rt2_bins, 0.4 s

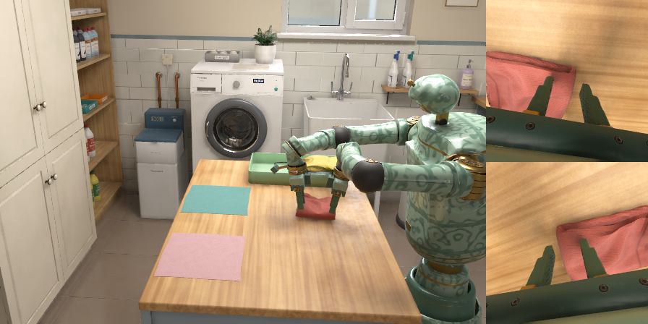R 550 7 54, -17 3 -99, -14 -99 0, 38. L 439 26 54, 17 -3 -98, 16 99 -1, 41. Base. Camera 668 1492 778, 6 -93 -36, -100 -7 1

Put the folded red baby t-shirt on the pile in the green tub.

0 128 130 112 128 128 128 166 128 128 112 128 128 128 161 128 128 128
